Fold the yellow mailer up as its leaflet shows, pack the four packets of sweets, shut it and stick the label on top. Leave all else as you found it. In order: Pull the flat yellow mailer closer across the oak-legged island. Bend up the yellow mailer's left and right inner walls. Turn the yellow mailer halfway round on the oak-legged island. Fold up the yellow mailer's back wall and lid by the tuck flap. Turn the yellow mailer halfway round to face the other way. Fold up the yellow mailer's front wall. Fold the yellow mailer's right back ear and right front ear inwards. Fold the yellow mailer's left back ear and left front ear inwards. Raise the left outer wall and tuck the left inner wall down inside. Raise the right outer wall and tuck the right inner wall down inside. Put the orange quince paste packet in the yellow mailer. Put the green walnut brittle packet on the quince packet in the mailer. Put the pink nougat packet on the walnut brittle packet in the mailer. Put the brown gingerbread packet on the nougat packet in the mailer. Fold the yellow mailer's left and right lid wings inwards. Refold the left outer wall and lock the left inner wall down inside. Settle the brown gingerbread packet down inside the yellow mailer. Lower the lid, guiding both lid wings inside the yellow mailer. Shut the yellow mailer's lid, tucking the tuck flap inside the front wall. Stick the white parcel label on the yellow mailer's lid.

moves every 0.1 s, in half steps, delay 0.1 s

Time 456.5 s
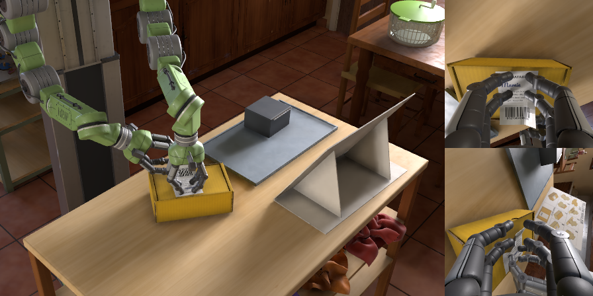C536 R469740563579558520556418513015t518484647i518516647m482516647r482482648e369707609 L481745541500600499403500477020t518518647i518482646m482482647r482518647e461682616

Rr500506497 Lt501501501i500497502
Rr500507497 Lr500503501
Lt500501501
Rr500508497 Lm500498501
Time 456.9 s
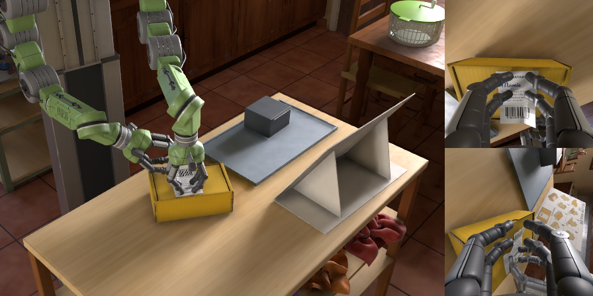C536 R469740563579557520556418514015t518484647i518516647m482516647r482482647e369707609 L481745541500600499403500477019t519518647i518483647m482481647r482518647e461682617

R498498503r500508497
R497498505r500507497
R494498508r500507496 Li500496502
R491498509
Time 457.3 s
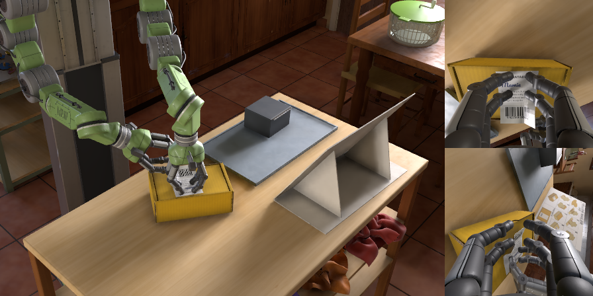C536 R469740564579558520556418513015t518484647i518516647m482516647r482483647e368707610 L481745541500600499403500477019t519518647i518483647m482482647r482518647e461682617

R490498510
R490498510 Lt500501500
R490498510r500509496 Li500495502
hold
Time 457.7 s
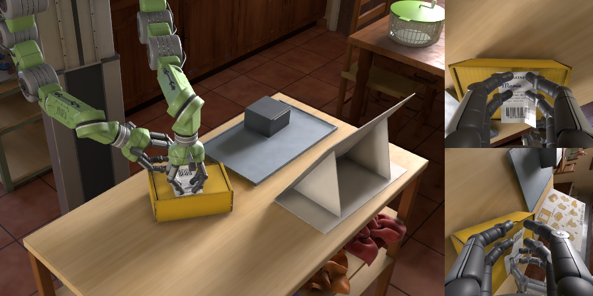C536 R467740565579557520556418514015t518484647i518516647m482516647r482483647e367707611 L481745541500600499403500477020t519518647i518483647m482481647r482519647e461682617

R495498507r500509496 Lm500499501r500501501
Lm500499500
Lr500500501
R496498502r500507498 Li500494501
